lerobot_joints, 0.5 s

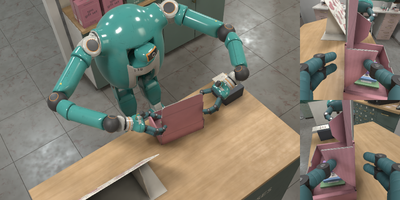R joints 58 69 -45 94 135 -47 29, 531 -147 174, 24 89 -39, 96 -27 -2, 48, tips 0 -33 146, 12 31 146, -12 32 146. L joints 74 51 -54 71 140 -64 18, 562 59 177, -2 -92 -39, -100 2 1, 47, tips 0 33 145, 12 -32 146, -12 -31 146. Torso joints 481. Base. Camera 1335 -584 1459, -57 28 -77, 52 85 -8
{"right_j1.pos": 58.1, "right_j2.pos": 69.3, "right_j3.pos": -44.5, "right_j4.pos": 94.4, "right_j5.pos": 135.4, "right_j6.pos": -47.3, "right_j7.pos": 29.5, "right_grip.pos": 38, "right_thumb_x.pos": 0.0, "right_thumb_y.pos": -33.1, "right_thumb_z.pos": 145.8, "right_index_x.pos": 11.5, "right_index_y.pos": 31.5, "right_index_z.pos": 146.1, "right_middle_x.pos": -11.5, "right_middle_y.pos": 31.8, "right_middle_z.pos": 146.1, "left_j1.pos": 74.2, "left_j2.pos": 50.9, "left_j3.pos": -54.3, "left_j4.pos": 70.6, "left_j5.pos": 140.1, "left_j6.pos": -63.6, "left_j7.pos": 17.6, "left_grip.pos": 37, "left_thumb_x.pos": 0.0, "left_thumb_y.pos": 32.8, "left_thumb_z.pos": 145.2, "left_index_x.pos": 11.5, "left_index_y.pos": -31.9, "left_index_z.pos": 146.3, "left_middle_x.pos": -11.5, "left_middle_y.pos": -31.4, "left_middle_z.pos": 146.2, "t1.pos": 481.0, "forward.pos": 0.0, "left.pos": 0.0, "turn_left.pos": 0.0}

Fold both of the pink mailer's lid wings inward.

{"right_j1.pos": 58.4, "right_j2.pos": 69.1, "right_j3.pos": -44.7, "right_j4.pos": 94.4, "right_j5.pos": 135.1, "right_j6.pos": -47.0, "right_j7.pos": 29.9, "right_grip.pos": 24, "right_thumb_x.pos": 0.0, "right_thumb_y.pos": -22.3, "right_thumb_z.pos": 145.8, "right_index_x.pos": 11.5, "right_index_y.pos": 22.0, "right_index_z.pos": 147.1, "right_middle_x.pos": -11.5, "right_middle_y.pos": 22.3, "right_middle_z.pos": 147.1, "left_j1.pos": 74.2, "left_j2.pos": 50.5, "left_j3.pos": -54.4, "left_j4.pos": 70.3, "left_j5.pos": 139.9, "left_j6.pos": -63.6, "left_j7.pos": 17.6, "left_grip.pos": 25, "left_thumb_x.pos": 0.0, "left_thumb_y.pos": 23.3, "left_thumb_z.pos": 145.2, "left_index_x.pos": 11.5, "left_index_y.pos": -22.0, "left_index_z.pos": 146.3, "left_middle_x.pos": -11.5, "left_middle_y.pos": -21.9, "left_middle_z.pos": 146.2, "t1.pos": 481.1, "forward.pos": -0.2, "left.pos": 0.0, "turn_left.pos": 0.0}
